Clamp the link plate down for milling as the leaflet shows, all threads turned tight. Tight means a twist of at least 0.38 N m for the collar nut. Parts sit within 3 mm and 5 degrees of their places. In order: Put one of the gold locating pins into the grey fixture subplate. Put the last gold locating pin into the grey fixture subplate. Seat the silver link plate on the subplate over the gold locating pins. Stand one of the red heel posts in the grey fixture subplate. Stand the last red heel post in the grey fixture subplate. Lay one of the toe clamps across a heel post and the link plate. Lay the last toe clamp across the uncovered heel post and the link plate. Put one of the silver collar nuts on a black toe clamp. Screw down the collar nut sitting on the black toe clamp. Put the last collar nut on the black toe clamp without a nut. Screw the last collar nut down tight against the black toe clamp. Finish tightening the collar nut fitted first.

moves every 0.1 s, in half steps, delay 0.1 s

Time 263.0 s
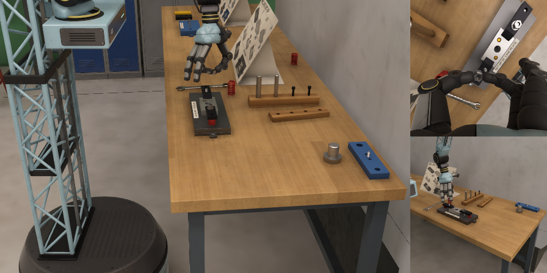C527 R500658682507597479422492438015t500479658i530594676m500517660r470594676e478492639

R473536492499490501500
R492522497
R499510499t500504498m500494497
Rt500503498i500501500m500496498r500501499
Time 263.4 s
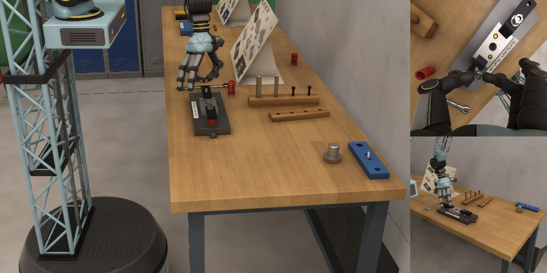C527 R496663681507597479425491435015t500479658i530594676m500518660r470594676e482495640

Ri500504498r500504498
Ri500505498r500506497
Ri500505497r500506497
hold
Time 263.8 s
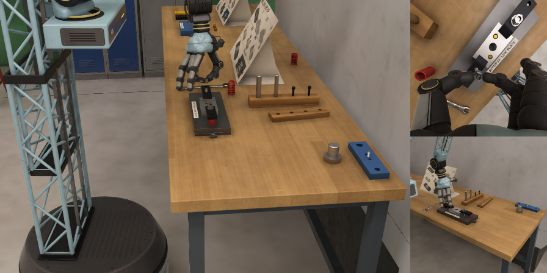C527 R496663681507597478424491435015t500479658i530599674m500518660r470599674e482495640

Ri500503498r500503499
R500502500
R501512499502500496500
R504524499503500492500
R504528499503500492500
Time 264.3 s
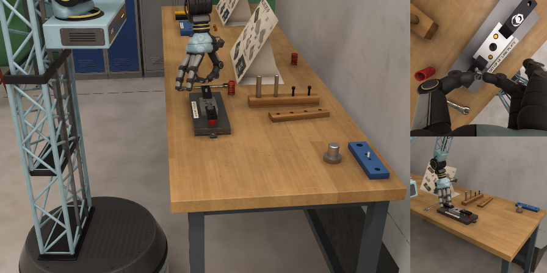C527 R497665681509597479424493435015t500479658i530601673m500518660r470602673e483497639

R501524499
R501518499
R500514500i500501500
R500510500
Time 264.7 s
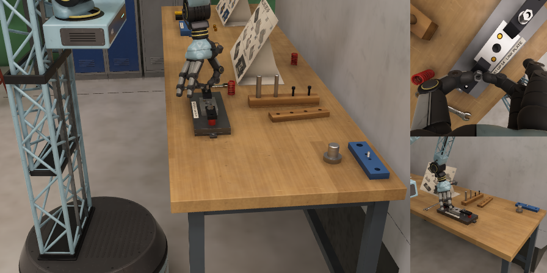C527 R497670680512597480424496435015t500479658i530601672m500518660r470602673e487501638

R500506500
hold
R500502500
Ri500498501m500495498r500499500
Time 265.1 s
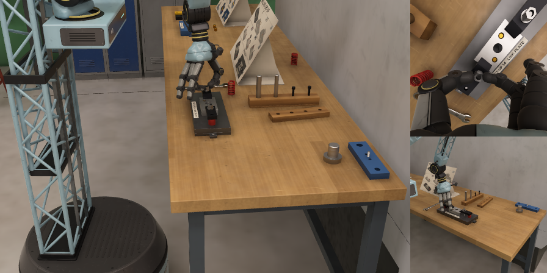C527 R497671680512597480424496435015t500479657i530601673m500518660r470601673e487502638

Rt500504498i500496502m500494497r500496502
Rt500503499m500495498
Rt500501500i500501500m500498500r500501500
R500500500t500499500i500503499m500501500r500503499
hold
Rt500498500i500501499m500501500
Rm500501500
Rt500498500m500502500
Rt500499500
R500500500501500501500i500504498m500502500r500504498
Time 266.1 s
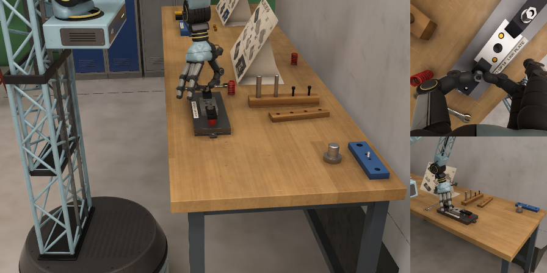C527 R497671680512597480424496435020t500477657i530602672m500521660r470603673e487502638

R500498500508500509500i500513492r500513492
R500496497515502516500i500515490r500514491
R501494499519502520500t500499501i500515489r500511492
R503494500519500520500t500502501i500512490m500498500r500512490
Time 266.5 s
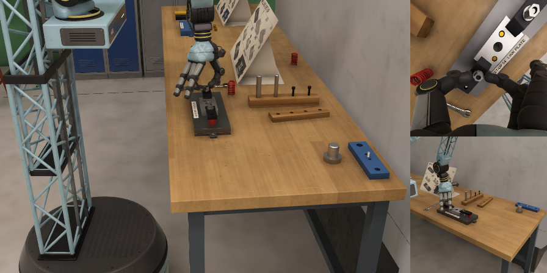C527 R497670680502599488424494435022t500477657i530616663m500522661r470616665e484501633

R501496501514500514500t500505501m500494500
R500498500508500509500t500505500i500505496
R500500500504500504500t500504500m500494500
Rt500499500m500498499
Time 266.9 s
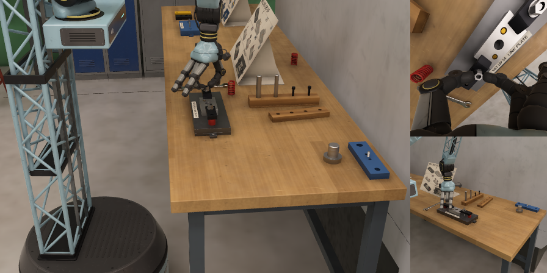C527 R497670681495600495425493435014t500480658i530625656m500518661r470624658e482502627

Rt500503498i500496503m500491495r500499501
Rt500508495i500493506m500484490r500495504
Rt500512493i500493506m500479487r500491507
Ri500492506r500491507
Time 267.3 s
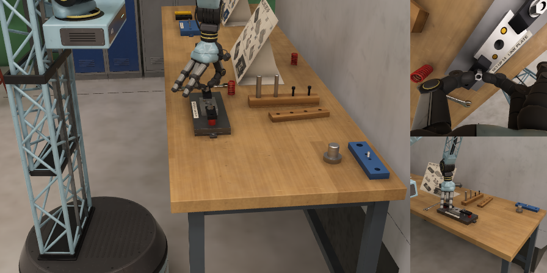C527 R497670681495600495425493435012t500481657i530620661m500516660r470619662e482502627

R501500501500508500500t500512494i500492506m500480489r500492506
R500500500500540500500i500492506r500492505
R499500501500576500500i500492505r500492505
R500500503500594500500i500492505m500479488r500492505e497492508
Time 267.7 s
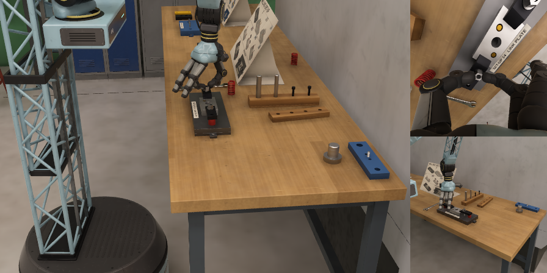C527 R497670681494600497410493458011t500482658i530611668m500516660r470609668e481501627

R500500503500598500500i500492505r500492505
R500500503500598500500i500492505r500492505
R500500503499596501500i500492504r500492504
R501500501499592501500i500493504m500480488
